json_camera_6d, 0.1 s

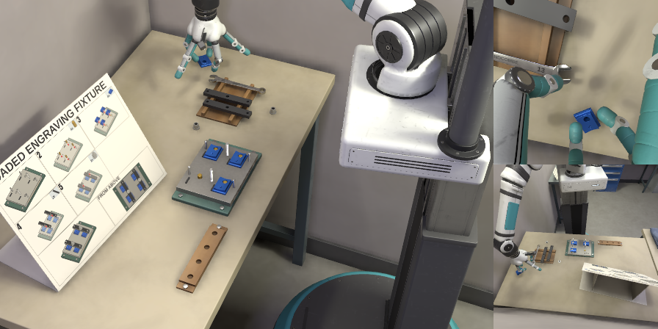R -111 -296 2165, 0 73 69, -51 -59 62, 58, tips 0 -37 146, 113 -36 130, 21 30 146, -21 30 146, -109 -35 133. Base. Camera 1364, 1 -72 -70
{"arm": {"position": [-0.111, -0.296, 2.165], "rotation": [-0.858, 0.352, -0.375, -0.514, -0.592, 0.621], "gripper": 0.058, "thumb": [0.000, -0.037, 0.146], "index": [0.113, -0.036, 0.130], "middle": [0.021, 0.030, 0.146], "ring": [-0.021, 0.030, 0.146], "little": [-0.109, -0.035, 0.133]}, "base": [0.000, 0.000, 0.000]}

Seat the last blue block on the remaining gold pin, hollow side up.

{"arm": {"position": [-0.123, -0.321, 2.199], "rotation": [-0.972, 0.157, -0.177, -0.236, -0.676, 0.699], "gripper": 0.057, "thumb": [0.000, -0.036, 0.146], "index": [0.112, -0.036, 0.130], "middle": [0.021, 0.030, 0.146], "ring": [-0.021, 0.030, 0.146], "little": [-0.113, -0.037, 0.129]}, "base": [0.000, 0.000, 0.000]}
